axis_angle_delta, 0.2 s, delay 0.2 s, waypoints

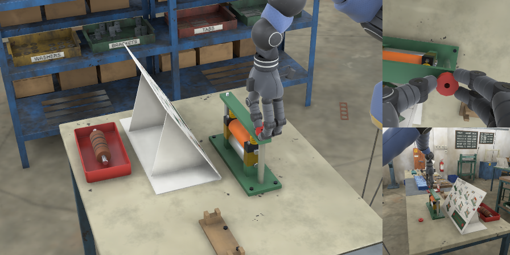R 660 -60 189, 1 -1 -100, 9 100 0, 24, tips 0 -25 176, 15 20 177, -15 23 178. Base. Camera 1438 1013 1034, -39 -75 -54, -87 49 -3

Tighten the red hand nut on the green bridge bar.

position: 0.1 0.2 0.1; rotation: 0.01 0.00 -1.00 45.5; gripper: 0.9; thumb: 0.0 2.8 -1.3; index: 0.0 -1.7 -0.7; middle: 0.0 -2.2 -0.9
base: 0.0 0.0 0.0
